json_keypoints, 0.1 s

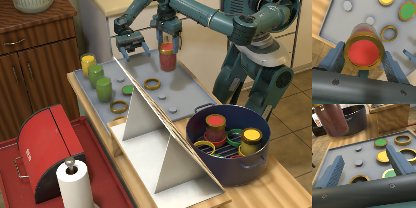R 547 -8 148, 4 98 -19, 100 -4 0, 80. L 477 135 244, 1 0 -100, 33 -95 0, 71. Base. Camera 1122 1552 1141, -30 -74 -60, -91 41 -5
{"right": {"points": [542.8, -125.9, 171.5, 497.3, -6.4, 148.2, 597.0, -10.1, 148.5]}, "left": {"points": [476.3, 135.1, 363.8, 492.0, 92.2, 243.9, 462.4, 178.0, 243.6]}, "base": [0.0, 0.0, 0.000]}

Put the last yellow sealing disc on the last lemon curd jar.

{"right": {"points": [519.2, -91.2, 171.6, 510.0, 36.3, 148.2, 604.5, 4.2, 148.6]}, "left": {"points": [473.1, 206.5, 365.3, 500.2, 177.8, 245.5, 447.9, 235.8, 245.2]}, "base": [-0.1, 0.0, 0.000]}
